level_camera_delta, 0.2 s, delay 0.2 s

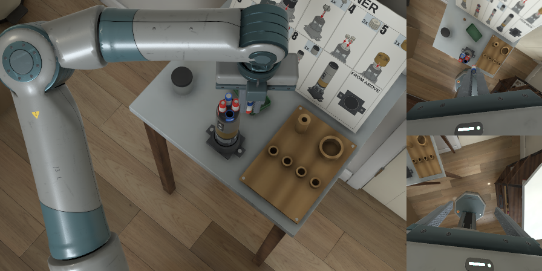R 243 922 -28, 0 100 0, 50 0 -87, 128. L 81 954 396, 0 100 0, 100 0 -3, 13. Camera 1253, 0 94 33, 100 1 0

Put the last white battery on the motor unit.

R500500500500500500500 L468537513500487501487
